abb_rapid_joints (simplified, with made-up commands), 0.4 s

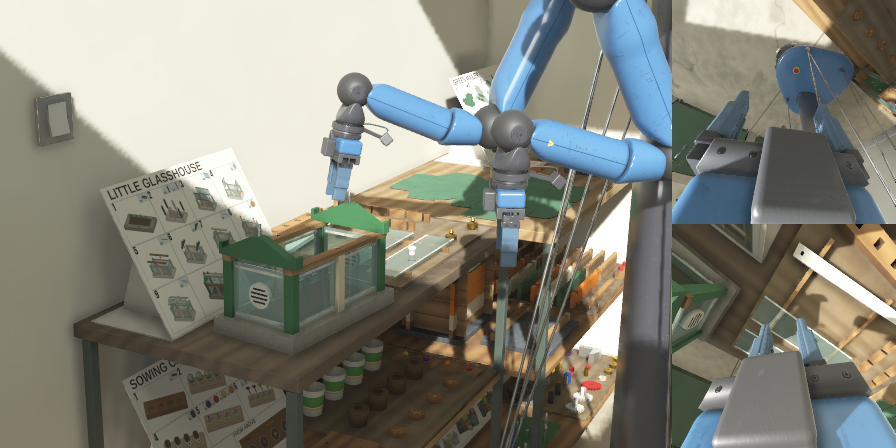R joints -14 16 96 1 -102 -6, 549 -92 170, 17 6 -98, 36 -93 1, 36. L joints 15 -35 142 0 -107 -15, 211 251 155, 0 0 -100, 0 -100 0, 94. Torso joints 776. Base. Camera 384 2105 734, 7 -96 -28, -100 -8 1
T_ROB_R: MoveAbsJ [-14.3,16.5,95.9,0.9,-102.2,-6.4], v10, fine, tool0;
T_ROB_R: g_MoveTo 36.1;
T_ROB_L: MoveAbsJ [15.3,-35.2,142.0,0.1,-106.9,-15.4], v10, fine, tool0;
T_ROB_L: g_MoveTo 94.0;
Set_torso [776.0];
Set_base [0.0,0.0,0.0];

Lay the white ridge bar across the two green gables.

T_ROB_R: MoveAbsJ [-0.6,21.4,79.9,2.6,-98.7,-52.4], v400, fine, tool0;
T_ROB_L: MoveAbsJ [15.3,-35.2,142.0,0.0,-106.9,-15.4], v10, fine, tool0;
Set_base [-0.1,-0.1,0.0];
